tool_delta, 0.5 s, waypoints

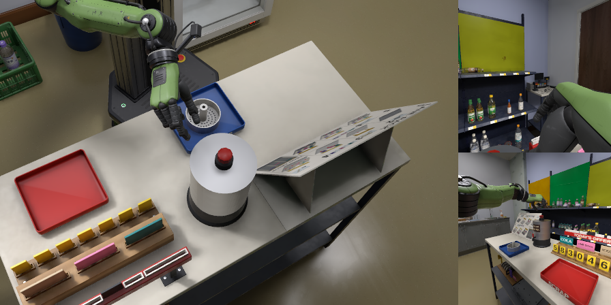R -3 879 530, 51 71 -49, -30 -39 -87, 31, tips 15 15 125, 15 78 125, 6 43 74, -10 40 66. Base. Camera 2058, 8 88 47, 100 -9 0

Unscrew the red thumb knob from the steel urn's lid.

R517503504502494531501t500500500i500500500m500500500r500500501 B500500500
